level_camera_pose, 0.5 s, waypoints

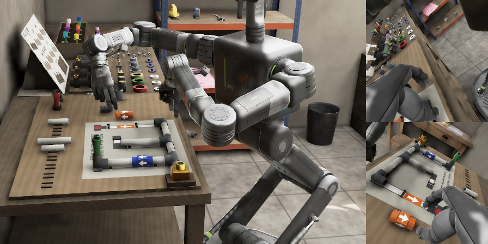R -238 634 1687, 21 98 4, 16 0 -99, 42, tips 14 19 125, 24 76 126, 6 75 125, -10 40 66, -22 39 59. L -13 644 1661, 0 100 0, 16 0 -99, 52, tips 14 -13 124, 24 -81 126, 6 -80 125, -10 -40 66, -22 -39 59. Base. Camera 1571, 1 38 92, 100 -2 0
R440659672521598504516500401042t500500500i500500500m500500500r500500500l500500500 L497661665500600500516500401052t500500500i500500500m500500500r500500500l500500500 B500500500

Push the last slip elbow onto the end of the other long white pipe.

R435660686506600504560500420069t500486500i500513500m500513500 L500662630500600500516500401052t499501501m499500500r500499499
